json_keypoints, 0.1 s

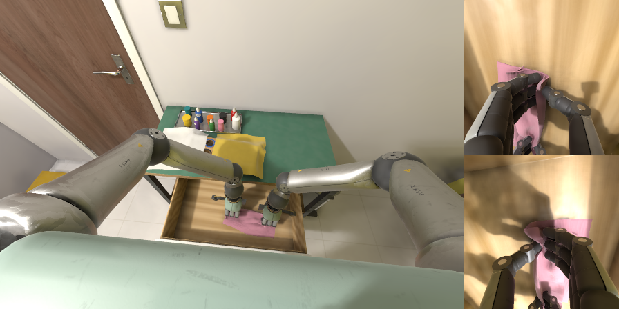R 354 -144 636, -4 0 -100, -100 7 4, 4, tips 0 -9 143, 23 11 145, 0 12 146, -23 11 146. L 379 21 636, -4 -1 -100, 99 -10 -4, 4, tips 0 9 142, 23 -11 145, 0 -12 146, -23 -12 145. Base. Head 5 56. Camera 125 5 1491, 56 5 -83, 9 -100 0
{"right": {"points": [358.1, -144.3, 756.2, 365.7, -145.3, 635.8, 341.7, -143.7, 636.7], "thumb": [0.0, -9.5, 142.9], "index": [23.0, 11.2, 145.4], "middle": [0.0, 12.3, 145.9], "ring": [-23.0, 11.1, 145.8]}, "left": {"points": [383.2, 21.8, 755.6, 390.4, 19.7, 635.2, 366.8, 22.1, 636.1], "thumb": [0.0, 9.0, 142.4], "index": [23.0, -10.5, 145.0], "middle": [0.0, -12.4, 145.6], "ring": [-23.0, -11.7, 145.3]}, "base": [0.0, 0.0, 0.000], "head": [0.088, 0.977]}

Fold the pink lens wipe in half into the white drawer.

{"right": {"points": [357.8, -144.8, 755.8, 363.4, -145.5, 635.5, 343.5, -144.2, 636.2], "thumb": [0.0, -6.7, 141.8], "index": [23.0, 10.6, 145.6], "middle": [0.0, 9.4, 144.9], "ring": [-23.0, 9.9, 145.5]}, "left": {"points": [383.4, 23.1, 754.8, 388.9, 21.2, 634.5, 369.1, 23.3, 635.3], "thumb": [0.0, 7.1, 141.7], "index": [23.0, -9.8, 145.2], "middle": [0.0, -10.1, 145.1], "ring": [-23.0, -11.0, 145.0]}, "base": [0.0, 0.2, 0.000]}
